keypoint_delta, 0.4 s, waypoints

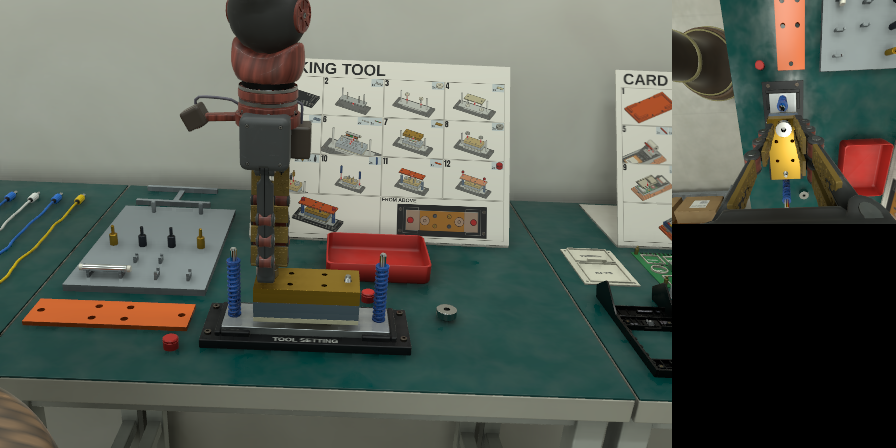R -66 345 709, 0 100 0, 0 0 100, 31. Camera 1246, 2 39 92, 100 -4 0

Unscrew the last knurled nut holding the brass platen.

R518499495499501500500501500
